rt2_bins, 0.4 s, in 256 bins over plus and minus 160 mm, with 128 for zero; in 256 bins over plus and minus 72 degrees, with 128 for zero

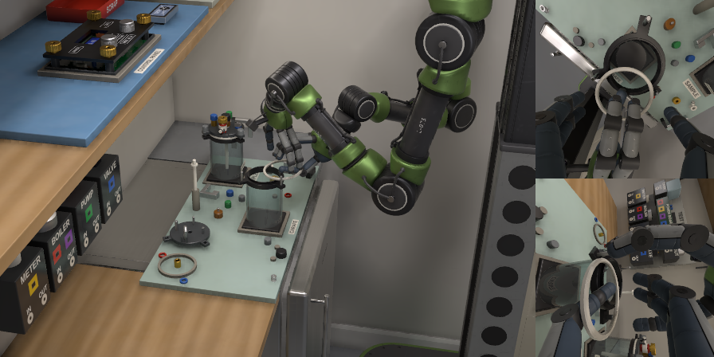R 445 82 192, 82 52 -24, 26 4 97, 23, tips 0 -21 146, 12 19 147, -12 19 147. L 446 77 206, -11 -7 -99, 64 -77 -1, 108, tips 0 63 145, 12 -62 146, -12 -62 147. Base. Camera 124 1795 1117, 18 -85 -49, -98 -21 0

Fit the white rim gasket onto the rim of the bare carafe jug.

0 128 128 128 128 128 128 209 128 128 128 128 128 128 128 128 128 128 128 126 128 128 128 37 128 128 128 128 128 128 128 128 128 128 128 128
